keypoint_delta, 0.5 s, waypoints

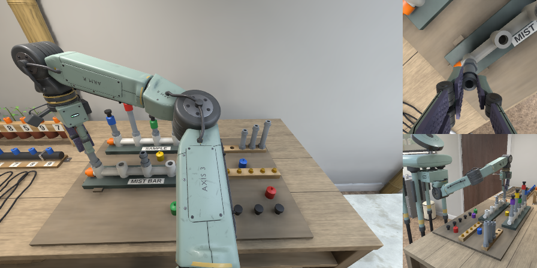R -351 324 394, 0 100 0, 79 0 -61, 18. Base. Head 0 35. Camera 489, 0 58 82, 100 0 0

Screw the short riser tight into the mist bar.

R499502500542500508460500491 B500500500 E501499
